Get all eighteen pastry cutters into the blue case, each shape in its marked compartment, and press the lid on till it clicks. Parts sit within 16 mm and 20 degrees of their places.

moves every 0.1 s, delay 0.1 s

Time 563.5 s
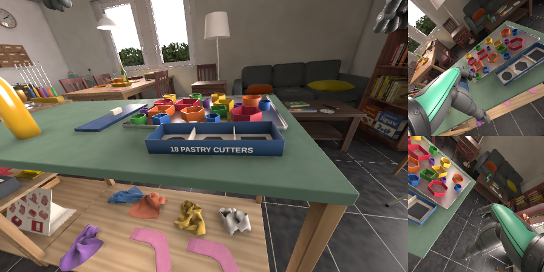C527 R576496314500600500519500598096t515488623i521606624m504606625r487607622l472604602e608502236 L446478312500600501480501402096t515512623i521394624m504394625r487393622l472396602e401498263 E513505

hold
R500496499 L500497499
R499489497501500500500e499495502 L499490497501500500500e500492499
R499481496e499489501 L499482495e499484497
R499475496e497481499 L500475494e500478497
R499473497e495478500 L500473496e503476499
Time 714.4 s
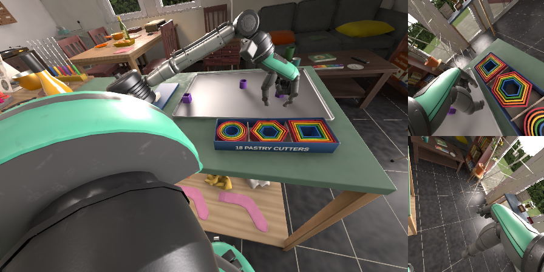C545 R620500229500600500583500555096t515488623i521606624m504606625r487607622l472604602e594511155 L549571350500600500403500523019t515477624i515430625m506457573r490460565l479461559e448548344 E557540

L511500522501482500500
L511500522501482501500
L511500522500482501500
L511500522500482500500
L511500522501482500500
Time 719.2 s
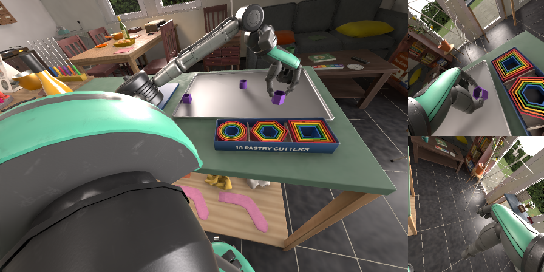C545 R620500229500600500583500555096t515488623i521606624m504606625r487607622l472604602e594511155 L551568355500600501401500511016t515474624i516431625m506455563r490458556l478458551e450549344 E557540

L489500477499518499500
L489500476500518500500
L488499477500519500500
L488500477499519500500e495495499
L488501476499518500500
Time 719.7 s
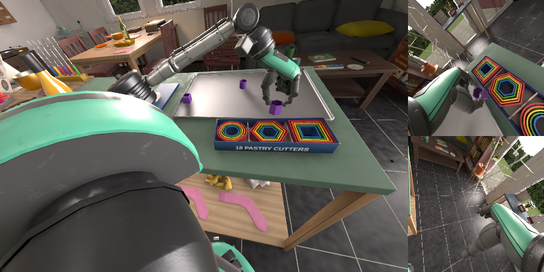C545 R620500229500600500583500555096t515488623i521606624m504606625r487607622l472604602e594511155 L545569342500600500410500544016t515474624i516431625m506455563r490458556l478458551e447547343 E557540

L488502476500515500500
L488504475500513500500
L490504481500508500500
L494504489
L497502495
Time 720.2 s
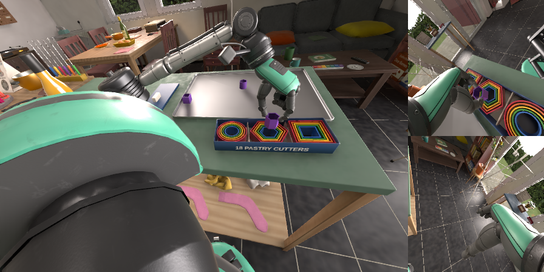C545 R620500230500600500583500555096t515488623i521606624m504606625r487607622l472604602e594511155 L539571331500600501422500563016t515474624i516431625m506455563r490458556l478458551e443544342 E557540

L499501498499500500500
hold
L500500500
hold
hold
L500500500
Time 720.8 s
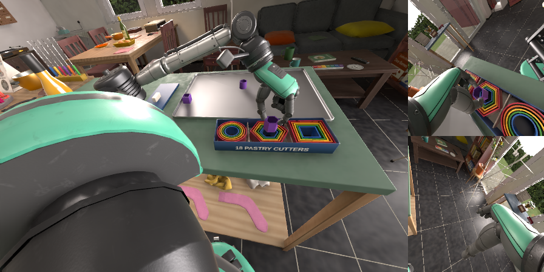C545 R620500230500600500583500555096t515488623i521606624m504606625r487607622l472604602e594511155 L539571330500600500422500563016t515474624i516431625m506455563r490458556l478458551e442544342 E557540

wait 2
L499502500500499500500
L499504499
L499507499
L499510500
L500512500
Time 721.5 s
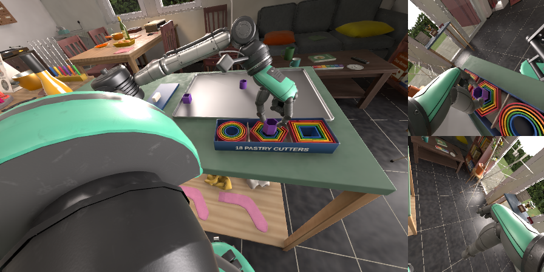C545 R620500230500600500583500555096t515488623i521606624m504606625r487607622l472604602e594511155 L539574330500600500422500562016t515474624i516431625m506455563r490458556l478458551e441543341 E557540

L500511500t500495499i500505499r500499500
L500509500t500498500i500502500
L500508500t500501500i500499500r500501500
Lt500501500i500499500r500501500
Lt500501500i500499500
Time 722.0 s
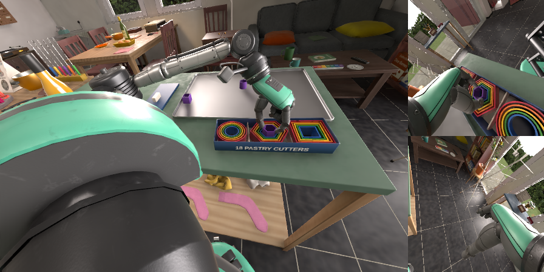C545 R620500230500600500583500555096t515488623i521606624m504606625r487607622l472604602e594511155 L539579330500600500422500563018t515475624i515430625m506455563r490458556l478458551e440543341 E557540

L500499500500499500500
hold
hold
L499495500
L499489502
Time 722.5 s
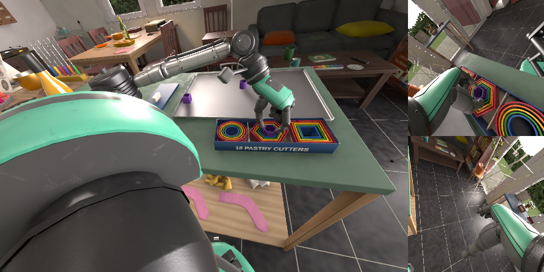C545 R620500230500600500583500555096t515488623i521606624m504606625r487607622l472604602e594511155 L539578330500600500421500562018t515476624i515429625m506455563r490458556l478458551e440543341 E557540

L499484512500499500500
L499482524500497500500t500501500i500499500
L499486536500492500500
L499493544500486500500t500502500m500501503r500501502l500501501
L498498546500483501500t500503500m500500506r500501506l501503503
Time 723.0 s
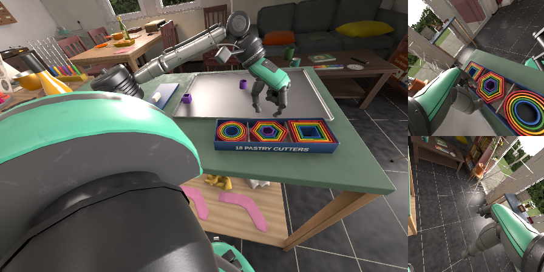C545 R620500230500600500583500555096t515488623i521606624m504606625r487607622l472604602e594511155 L538571344500600500415500552019t515476624i515428625m506456564r490459556l478459551e441542341 E557540

L498499545500482501500m500502507l500502505
L498500544501482500500i500499500m500500506
L498500545501481500500m500500505r500500502l500500502
L498500544501482500500r500500502l501500502
L499500544500482500500m500500503
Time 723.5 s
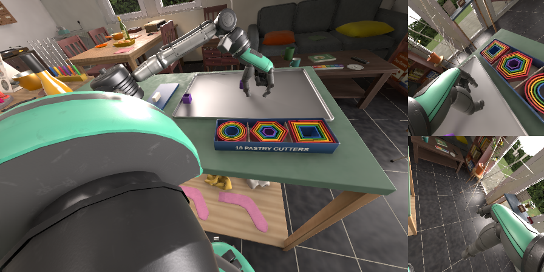C545 R620500230500600500583500555096t515488623i521606624m504606625r487607622l472604602e594511155 L537571368500600500402500521022t515479624i515427625m506456573r490460563l478461556e442543342 E557540

L499500544500482500500r500500502
L499500544501482501500r500500502l500500502
L499500544501482501500
L499501544501482500500l500500502
L499502545501482500500r500500501
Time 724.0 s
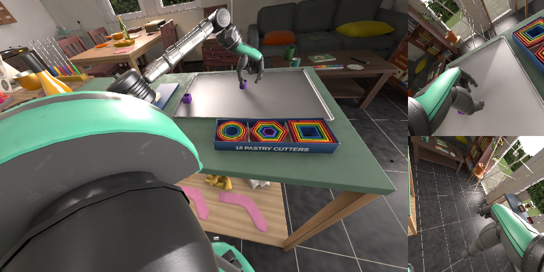C545 R620500230500600500583500555096t515488623i521606624m504606625r487607622l472604602e594511155 L536571392500600499401500488022t515479624i515427625m506457574r490459565l479461559e449548344 E557540

L499504544501483501500
L500508540501487501500
L500511534501492500500
L500511522501496500500
L500509510
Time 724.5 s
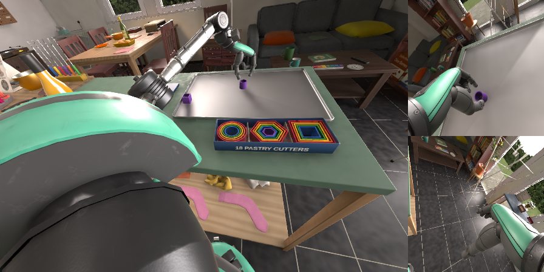C545 R620501230500600500583500555096t515488623i521606624m504606625r487607622l472604602e593511155 L535575411500600499405500468022t515479624i515427625m506457574r490459566l479461559e460551346 E557540

L500506503
L500503501
hold
hold
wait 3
L499506501
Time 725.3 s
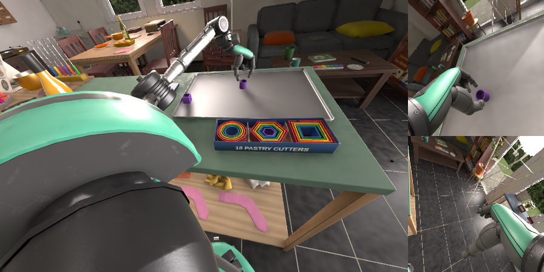C545 R620500230500600500583500555096t515488623i521606624m504606625r487607622l472604602e594511155 L535577413500600500405500468022t515479624i515427625m506457574r490459566l479461559e461551346 E557540

L499512502t501498500i500502500
L499511502t501496500i500504500
L499507501t500496500e497499500
Lt500496500i500504500
Lt500497500i500504500
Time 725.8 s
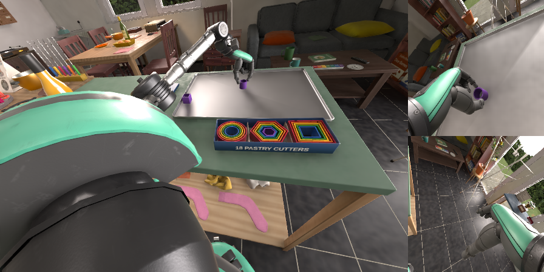C545 R620500229500600500583500555096t515488623i521606624m504606625r487607622l472604602e594511155 L535581413500600500405500468017t515476624i515430625m506457574r490459566l479461559e460551346 E557540

Lt500499500i500501500
L500500500t500495499i500505499m500500498r500500498l500500499
L500499500t501493498i501507498m500500497r500500497l501500497
L500494500m500500497
L500488499t501492498i501508498m500500497r500500497
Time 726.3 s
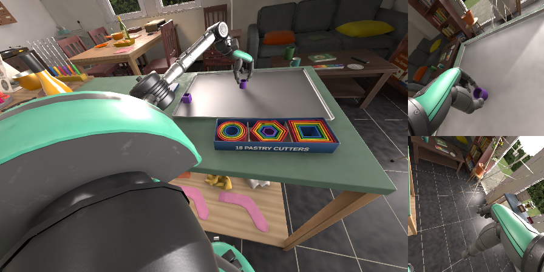C545 R620500229500600500583500555096t515488623i521606624m504606625r487607622l472604602e594511155 L535580413500600500405500468015t515474624i515432625m507457572r490460564l479461557e460551346 E557540

L499477497m500500497r500500497l500500498
L497469492500501500500m500500497l500500498
L492473476500504500500m500500497r500500497l500500498
L487483459500508500500m500500497l500499498
L483492450500513500500m500500497r499500497l500499498
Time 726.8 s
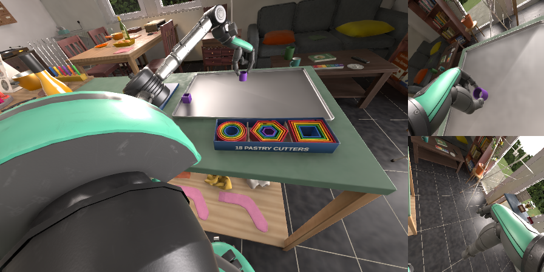C545 R620500229500600500583500555096t515488623i521606624m504606625r487607622l472604602e593511155 L532569404500600501404500473015t515474624i515432625m507456567r491460560l479461554e452547345 E557540

L483497447500517499500
L484499446499518499500m500500497r500499498l500499498
L484499446499518500500
L484499446499518500500e469461479
L484499446499518499500m500499499r500499499l500499499e474468478
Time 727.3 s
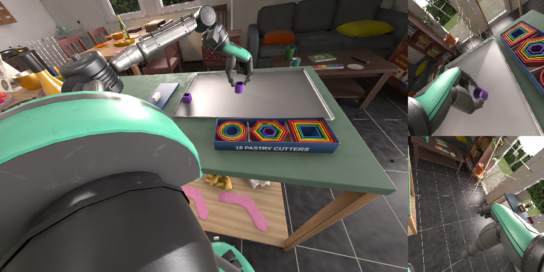C545 R620500229500600500583500555096t515488623i521606624m504606625r487607622l472604602e594511155 L524568375499600501400499505015t515474624i515432625m507456564r490459557l478459552e430529335 E557540

L484499447499518499500
L484500447499519500500
L484500447499519500500t500492499r499499499
L485501448499517500500
L487502454499513500500
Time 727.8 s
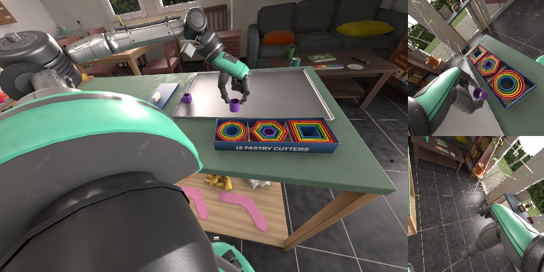C545 R620500229500600500583500555096t515488623i521606624m504606625r487607622l472604602e594511155 L516568347500600501407499536016t515474624i515432625m507455563r490458556l478458551e419518324 E557540

L489504461499509500500
L492505474
L495505486499502500500
L498503494
hold
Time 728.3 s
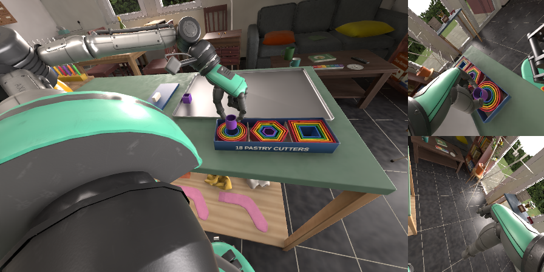C545 R620500229500600500583500555096t515488623i521606624m504606625r487607622l472604602e594511155 L512571335500600501410500544015t515474624i515432625m507455563r490457556l478458551e415516318 E557540

hold
L500500500
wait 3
L500502498
L501504497
L501508498
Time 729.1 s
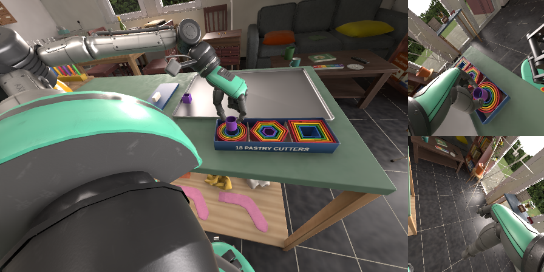C545 R620500229500600500583500555096t515488623i521606624m504606625r487607622l472604602e594511155 L512572334500600500410500544015t515474624i515432625m507455563r490457556l478458551e415516318 E557540

L500511499
L500512500
L500512500t501494499i501506499
L500510500t500498500i500502500
L500507500t500501500i500499500
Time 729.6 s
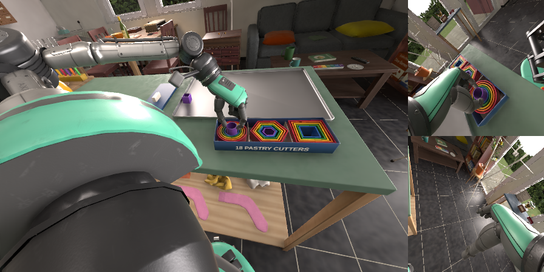C545 R620500229500600500583500555096t515488623i521606624m504606625r487607622l472604602e594511155 L512578334500600500410500544016t515475624i515431625m507455563r490457556l478458551e416516319 E557540

L500504500t500501500i500499500
Lt500502500i500498500
hold
hold
Lt500502500m500501504r500502502l500501501
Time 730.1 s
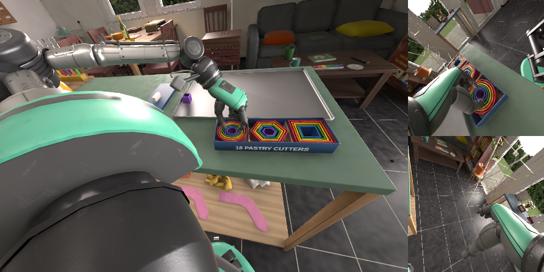C545 R620500229500600500583500555096t515488623i521606624m504606625r487607622l472604602e594511155 L512579334500600500410500544019t515477624i515429625m507455563r490457556l478458551e416516319 E557540

Li500499500m500501507r500502506l501502505
L499496500m500502507r500500505l500501504
L499491500i500499500m500500506r500500504l501502504
L496486506500498500500m500500505r500500502l501502503
L490483516500495500500r500500502l501501503
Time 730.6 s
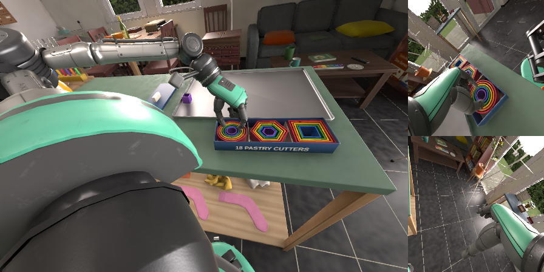C545 R620500229500600500583500555096t515488623i521606624m504606625r487607622l472604602e594511155 L512576335500600500410500543021t515478624i515428625m507457572r490459562l479461556e415516318 E557540

L486484523500491500500t501501500i500499500r500500502
L484490524500486500500r500500502l500500502
L485496522499483500500r500500502
L486498521500482500500l500500501
L487499520500481500500r500500501
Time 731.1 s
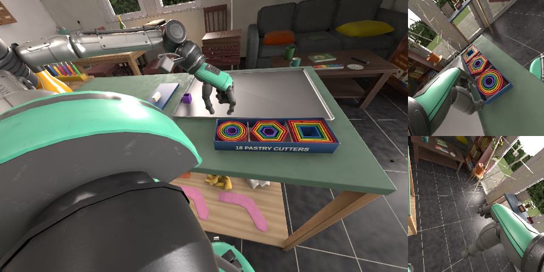C545 R620500229500600500583500555096t515488623i521606624m504606625r487607622l472604602e594511155 L504571347500600500402500519022t515479624i515427625m507457574r490459565l479461559e411512311 E557540

L487500519500481501500r500501501
L488500519500481501500
L488500520500481500500e500486487
L487500520500482500500e500488489
L487500519500482500500e498494491
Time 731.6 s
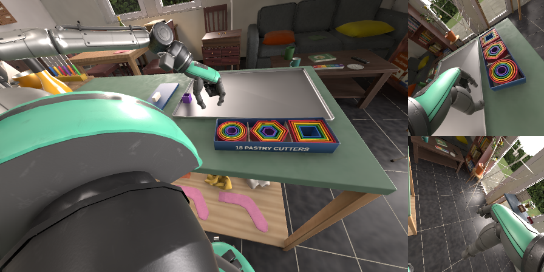C545 R620500229500600500583500555096t515488623i521606624m504606625r487607622l472604602e594511155 L497571357500600499401500484022t515479624i515427625m507457574r490460566l478461559e411506304 E557540

L488499519501481500500e498496492
L488500519501481501500e502491493
L487500519500482501500e504489494
L488500519500482500500e503492495
L487500520500481500500e503492496
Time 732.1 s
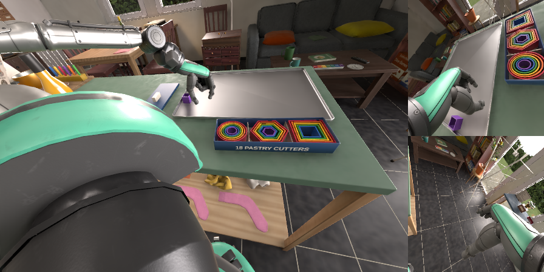C545 R620500229500600500583500555096t515488623i521606624m504606625r487607622l472604602e593511155 L490571367500600500412500452022t515479624i515427625m507457574r490460566l478461559e411503301 E557540

L487500520500481500500e505489498
L487500519501481500500e506490499
L487500519501482501500e506492500
L488500519500482501500e506493502
L488500520500481500500e506493503
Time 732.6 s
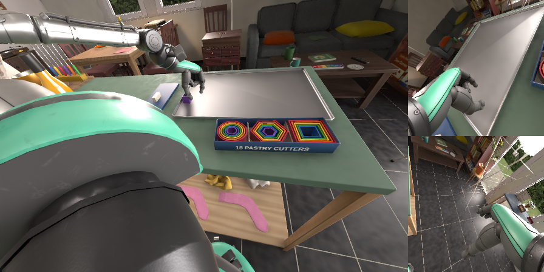C545 R620500229500600500583500555096t515488623i521606624m504606625r487607622l472604602e594511155 L484571378500600500434500425022t515479624i515427625m507457574r490460566l478461559e414498301 E557540

L488500520500481500500e506494504
L487501519500481500500e506495505
L487501519500481501500e506497507
L487502520500481501500e505500509
L485505522500483500500e502507512
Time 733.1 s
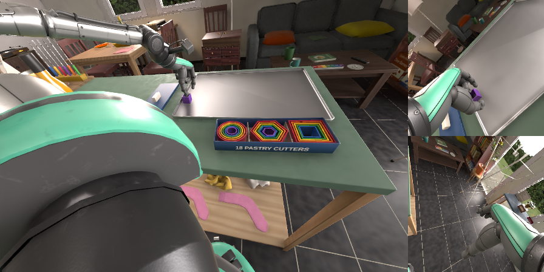C545 R620500229500600500583500555096t515488623i521606624m504606625r487607622l472604602e594511155 L477571388500600500463500407022t515479624i515427625m507457574r490460566l478461559e417497304 E557540

L484509525501486500500e501509514
L486511521501491500500e503507513
L491512512
L496508505500499501500
L499504501
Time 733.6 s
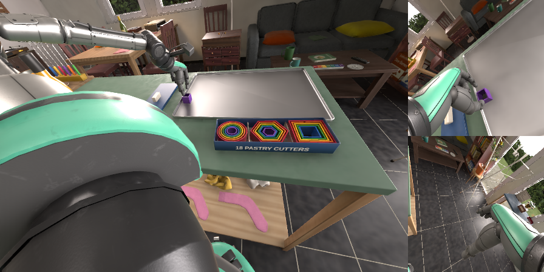C545 R620500229500600500583500555096t515488623i521606624m504606625r487607622l472604602e594511155 L471576397500600500477500403022t515479624i515427625m507457574r490460566l478461559e418500309 E557540

hold
L500500500
hold
hold
L500500500
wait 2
L500506498500501499500
L500512497500502499500t500497500i500502500
